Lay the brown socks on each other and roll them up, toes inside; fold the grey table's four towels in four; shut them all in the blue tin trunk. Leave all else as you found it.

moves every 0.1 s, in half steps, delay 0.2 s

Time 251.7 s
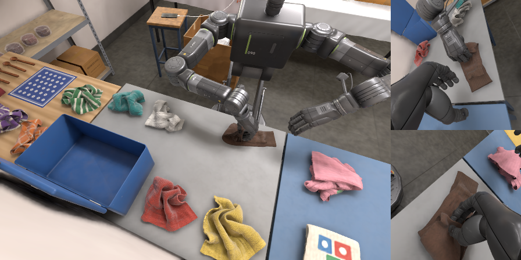C557 R551673366481598505596520478004t515538623i521556624m504558624r487554622l472556609e477628416 L600643353500600500600500501055t514488625i521418625m504418626r487418622l472415609e687614391

R488482505498510494500
R490482506498512494500r500499500e482490513
R490482506499512496500t501504499
R488482508499510496500
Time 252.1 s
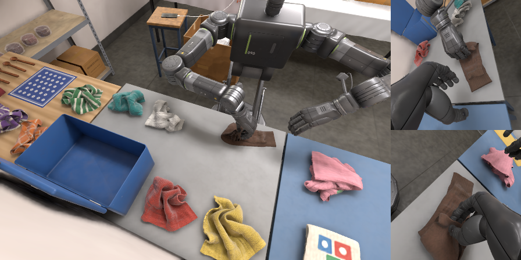C557 R549670366486599504595515472003t515539623i521556624m504557625r487553621l472555609e473627419 L600643353500600500600500501055t514488625i521418625m504418626r487418622l472415609e687614391

R487484506497510497500
R487484506497510497500i499497499m500498499r500499500
R488482508500512497500l500499500
R488482508500512497500
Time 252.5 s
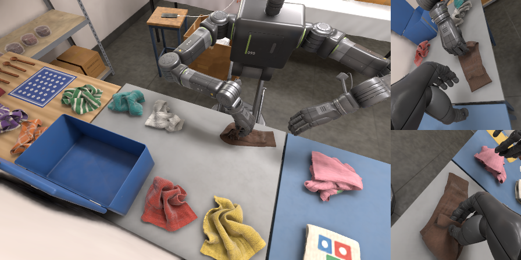C557 R547667367489599504593512465003t515539623i521556624m504557625r487553622l472555609e470626421 L600643353500600500600500501055t514488625i521418625m504418626r487418622l472415609e687614391

R488484508497510497500
R485486507497510497500
R485488510497512497500
R485490510499512496500
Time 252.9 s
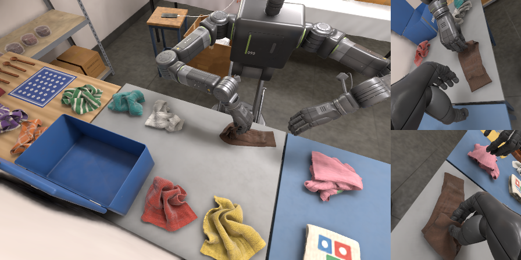C557 R545665368491599504590510458003t515539623i521556624m504557625r487552622l472554609e468625423 L600643353500600500600500501055t514488625i521418625m504418626r487418622l472415609e687614391

R485490510498512494500
R482490510496512495500
R482492513497512497500
R484492512497512497500
